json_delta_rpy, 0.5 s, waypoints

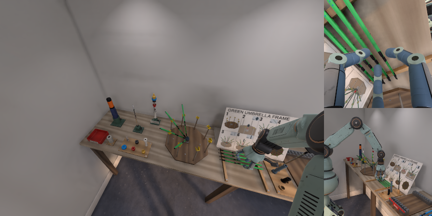R 443 -194 50, 0 0 -100, -50 87 0, 34, tips 0 -25 146, 22 12 147, -22 12 147. Base. Camera 54 230 740, 72 18 -67, 24 -97 0

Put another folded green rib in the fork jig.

{"arm": {"position": {"x": 0.0, "y": -0.1, "z": -5.9}, "grip": 0.16, "thumb": {"thumb_x": 0.0, "thumb_y": 5.6, "thumb_z": 0.0}, "index": {"index_x": -6.1, "index_y": -3.4, "index_z": -0.9}, "middle": {"middle_x": 7.0, "middle_y": -3.4, "middle_z": -1.6}}, "base": {"forward": -0.1, "left": -0.2, "turn_left": 0.0}}
